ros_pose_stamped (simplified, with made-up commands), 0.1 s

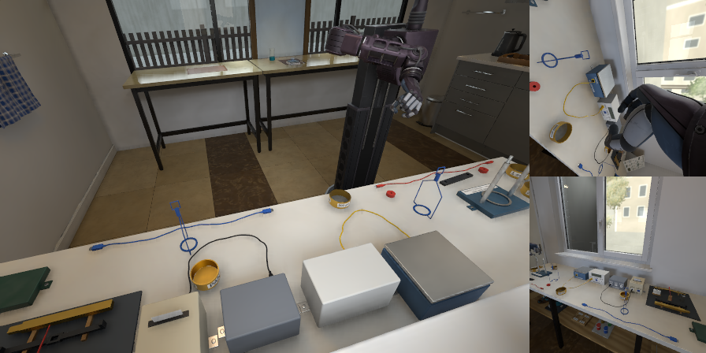R 470 -366 312, 1 -62 -79, 100 2 0, 13, tips 14 21 91, 14 58 91, 5 36 63, -9 34 55, -18 33 50. Base. Camera 1078 -972 616, -79 19 -58, 26 96 -4
pose: {position: {x: 0.4698, y: -0.3656, z: 0.3124}, orientation: {x: 0.661, y: 0.676, z: -0.229, w: 0.232}}
gripper: {position: 0.0132}
thumb: {thumb_x: 0.0141, thumb_y: 0.0212, thumb_z: 0.0907}
index: {index_x: 0.0142, index_y: 0.0576, index_z: 0.0913}
middle: {middle_x: 0.0055, middle_y: 0.0364, middle_z: 0.0627}
ring: {ring_x: -0.0085, ring_y: 0.0341, ring_z: 0.0554}
little: {little_x: -0.0181, little_y: 0.0327, little_z: 0.0500}
base: {forward: 0.0000, left: 0.0000, turn_left: 0.000}

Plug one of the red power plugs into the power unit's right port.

pose: {position: {x: 0.4699, y: -0.3665, z: 0.3121}, orientation: {x: 0.661, y: 0.676, z: -0.229, w: 0.231}}
gripper: {position: 0.0134}
thumb: {thumb_x: 0.0138, thumb_y: 0.0207, thumb_z: 0.0904}
index: {index_x: 0.0140, index_y: 0.0580, index_z: 0.0913}
middle: {middle_x: 0.0055, middle_y: 0.0364, middle_z: 0.0628}
ring: {ring_x: -0.0086, ring_y: 0.0341, ring_z: 0.0555}
little: {little_x: -0.0179, little_y: 0.0327, little_z: 0.0500}
base: {forward: -0.0035, left: 0.0175, turn_left: 0.000}
